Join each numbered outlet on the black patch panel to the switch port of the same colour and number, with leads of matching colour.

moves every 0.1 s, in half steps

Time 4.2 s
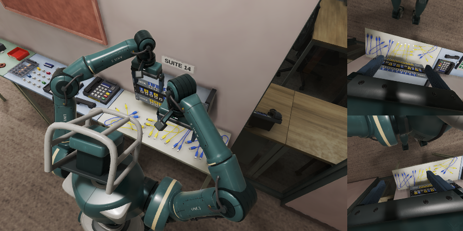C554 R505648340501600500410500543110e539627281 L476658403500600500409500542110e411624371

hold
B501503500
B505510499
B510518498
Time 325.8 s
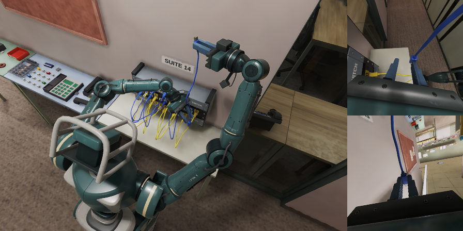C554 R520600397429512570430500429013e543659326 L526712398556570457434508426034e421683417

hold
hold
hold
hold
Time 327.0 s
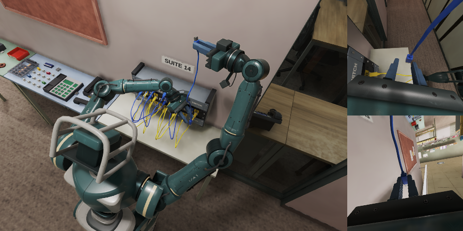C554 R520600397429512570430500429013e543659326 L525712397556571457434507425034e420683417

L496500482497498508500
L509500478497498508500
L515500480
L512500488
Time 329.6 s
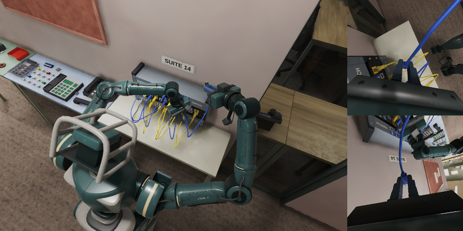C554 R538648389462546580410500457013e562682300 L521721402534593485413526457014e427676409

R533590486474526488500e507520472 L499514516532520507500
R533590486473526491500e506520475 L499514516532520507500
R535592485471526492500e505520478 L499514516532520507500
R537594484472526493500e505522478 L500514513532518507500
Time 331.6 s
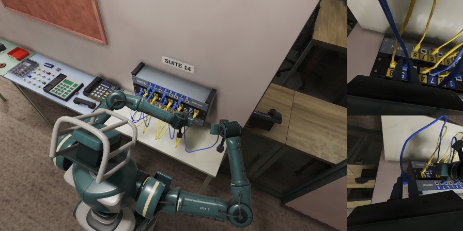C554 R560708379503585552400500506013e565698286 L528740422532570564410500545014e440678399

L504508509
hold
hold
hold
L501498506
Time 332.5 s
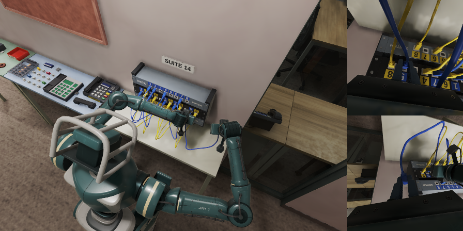C554 R560708379503585552400500506013e565698286 L529741426531570564410500544014e441682401

L505500511e498516510
L506502513e499512507
L505502511
L504502509
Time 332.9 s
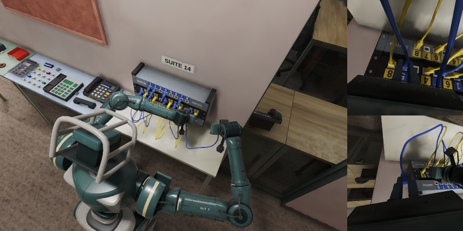C554 R560708379503585552400500506013e565698286 L530741428531570564410500543014e441684402

hold
hold
hold
L506504513
L510506520
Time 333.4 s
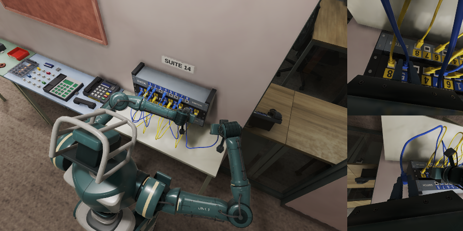C554 R560708379503585552400500506013e565698286 L530741429531570565410500543014e441685402

L511510523
L511512523
hold
L511512523
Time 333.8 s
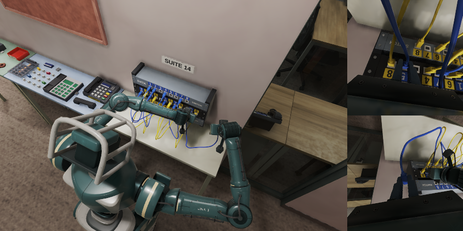C554 R560707379504585553400501506013e565698286 L531741429531570565410500543014e442686402

hold
L511512523499502498500
hold
hold
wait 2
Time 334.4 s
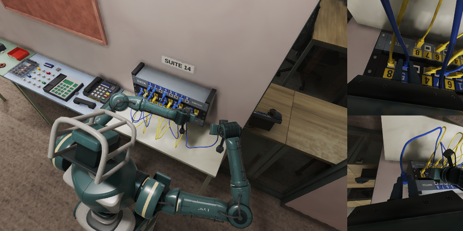C554 R560707379504585553400500506013e565698286 L531741429531570564410500544014e441686402

L506506513
L501502502499500498510
L500500500499500498508
hold
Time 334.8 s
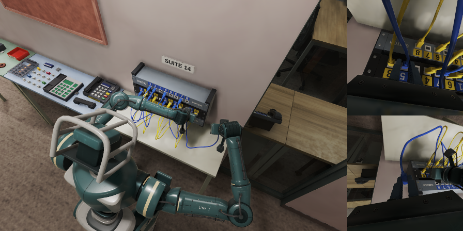C554 R560708380503585552400500506013e565698286 L531741430531570565410501543022e441685403

L501500497500502500500
L502500499
L499494498
L496482493
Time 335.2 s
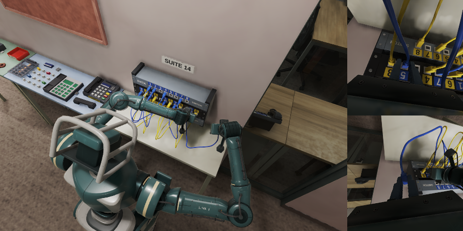C554 R560708379503585552400500506013e565698286 L530740429532570564410500544022e441685403

L485458469e486464494
R497500504 L471436445498502501500e475444490
R484498512 L460426435496504502500e463438493
R465494524497502499500 L452428439495506503504
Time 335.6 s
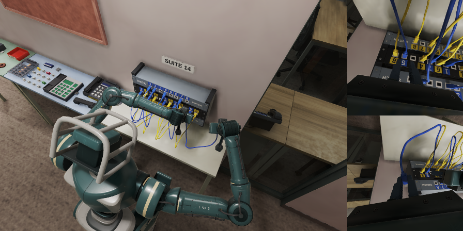C554 R558708381503585552400500506013e565697287 L524726418533571563411501546023e436675401

R442490541496506500500 L441432451494508505500
R424488555494510501500e496448569 L428438462492510506500
R417486563492514502500e488438581 L414448479491510504500
R415486563489514501500e479436590 L404458495491510504500
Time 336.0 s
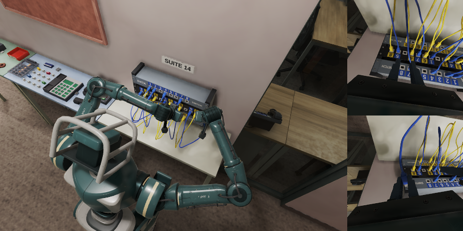C554 R542705393507588547401500515013e564687301 L508714411535575556415501552026e422665405

R416488561487516502500 L400468509490512507500
R416486561488518503500 L398474519490512507500e392492535
R416486561490518503500 L399480525490512507500e391500531
R416488561488518503500 L398484528490512507500e390510529
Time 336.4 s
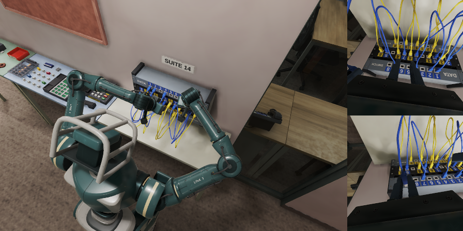C554 R524702406511592537404501527013e556675322 L486708415536580548420501560026e399663412

R418490560488518503500 L398488532491512509500e392520526
R420494564488516503500 L399490536491512509500e393528519
R419498566490516503500 L400492537492512506500e394534511
R420506568491516504500 L400494537492510506500e397536503
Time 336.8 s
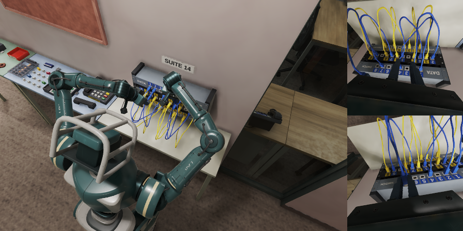C554 R507700420513595528408501539013e541667342 L465706422536584539426501567026e375668417

R429522568493514504500 L401494539493510508500e405538497
R442540568495510503500 L403494538493510508500e412540492
R470564561497506504500 L403494538493510508500e415542486
R495582549 L403496538495510507500e420542481
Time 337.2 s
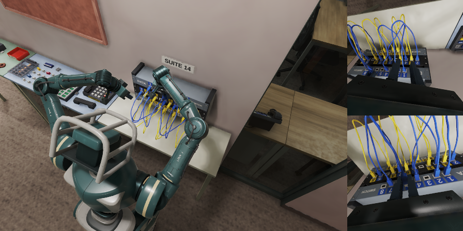C554 R497711434513597522411501546013e527670357 L443705431534588532431501572026e355677415

R509572533 L403496538496508506500e426542476
R510550520 L403496538495506504500
R504524509 L401498539497504504500
R504508503 L407502537499502503500
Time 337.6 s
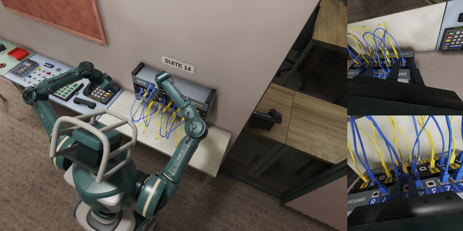C554 R498720438512597523411501545013e528676361 L422705439533590528434501575026e340687409

R502502499 L431512527
L457520517
R500500500 L481516507
L495508503
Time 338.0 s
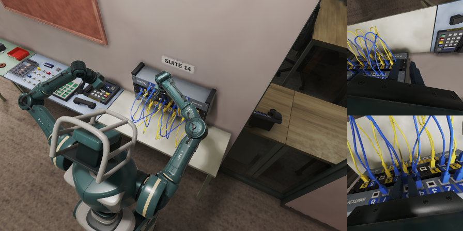C554 R498721438512597523411501545013e528676360 L414708442533590528434500575026e333693405

hold
hold
R503498505498500501500
R506498508
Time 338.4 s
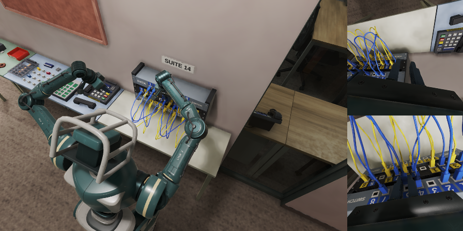C554 R499720438512597522411501545013e528676361 L414708442533590528434500575026e333693405

R507498510497500499500
R505500511
R505500511
R505500511
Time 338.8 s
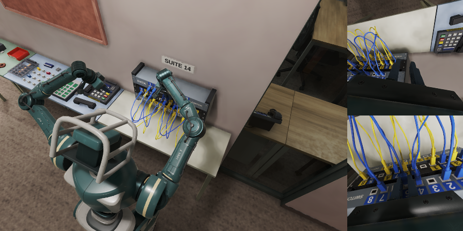C554 R500720441512597521411502545013e526677362 L414708442533590528434500575026e333693405

R505500511
R505498511
hold
R502498504
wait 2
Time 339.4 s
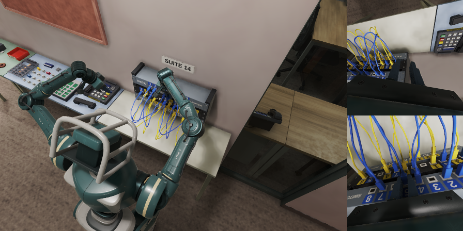C554 R501720442512597521411502545013e525678363 L414708442533590528434500575026e333693405

R505500511
R508502516
R510502520
R510504520
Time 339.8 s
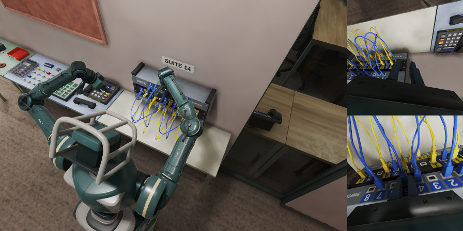C554 R501720443512597520411502545013e523678365 L414708441533590529434500575026e333693405

R512504521
hold
hold
R505502511
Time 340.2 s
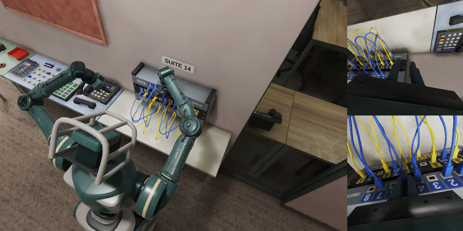C554 R501720443512597519411502545013e523679365 L414708441533590529434500575026e333693405

R501500502504500500510
R500498500504500500508
hold
hold
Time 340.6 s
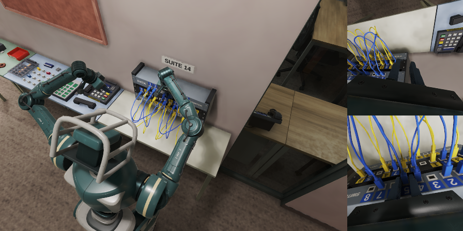C554 R501720443512597521411501545021e525678364 L414708442533590528434500575026e333693406

R500496500
R503484505
R505464506e482482500
R506434490502496499500
